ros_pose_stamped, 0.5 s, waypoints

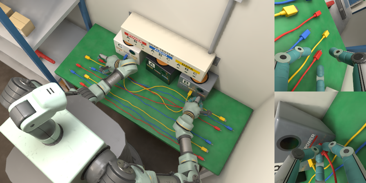R 611 -225 57, 85 13 -51, -50 -7 -86, 3, tips 0 -2 145, 11 6 146, -12 6 147. L 469 327 45, -8 82 -57, -6 57 82, 44, tips 0 30 146, 26 -15 146, -26 -15 146. Base. Camera 60 -323 1372, 27 26 -93, 63 -77 -3
right_pose: {position: {x: 0.6106, y: -0.2250, z: 0.0568}, orientation: {x: -0.656, y: 0.569, z: -0.322, w: 0.377}}
right_gripper: {position: 0.0029}
right_thumb: {thumb_x: 0.0000, thumb_y: -0.0025, thumb_z: 0.1450}
right_index: {index_x: 0.0109, index_y: 0.0062, index_z: 0.1464}
right_middle: {middle_x: -0.0119, middle_y: 0.0059, middle_z: 0.1470}
left_pose: {position: {x: 0.4695, y: 0.3268, z: 0.0450}, orientation: {x: 0.045, y: -0.886, z: -0.461, w: 0.019}}
left_gripper: {position: 0.0436}
left_thumb: {thumb_x: 0.0000, thumb_y: 0.0296, thumb_z: 0.1464}
left_index: {index_x: 0.0261, index_y: -0.0153, index_z: 0.1463}
left_middle: {middle_x: -0.0255, middle_y: -0.0148, middle_z: 0.1461}
base: {forward: 0.0000, left: 0.0000, turn_left: 0.000}

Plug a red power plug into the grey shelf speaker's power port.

right_pose: {position: {x: 0.6153, y: -0.2245, z: 0.0581}, orientation: {x: -0.656, y: 0.568, z: -0.323, w: 0.378}}
right_gripper: {position: 0.0066}
right_thumb: {thumb_x: 0.0000, thumb_y: 0.0086, thumb_z: 0.1382}
right_index: {index_x: -0.0097, index_y: -0.0053, index_z: 0.1328}
right_middle: {middle_x: 0.0119, middle_y: -0.0055, middle_z: 0.1312}
left_pose: {position: {x: 0.4700, y: 0.3269, z: 0.0445}, orientation: {x: 0.045, y: -0.886, z: -0.461, w: 0.020}}
left_gripper: {position: 0.0446}
left_thumb: {thumb_x: 0.0000, thumb_y: 0.0297, thumb_z: 0.1464}
left_index: {index_x: 0.0267, index_y: -0.0155, index_z: 0.1462}
left_middle: {middle_x: -0.0260, middle_y: -0.0151, middle_z: 0.1460}
base: {forward: 0.0001, left: 0.0000, turn_left: 0.000}
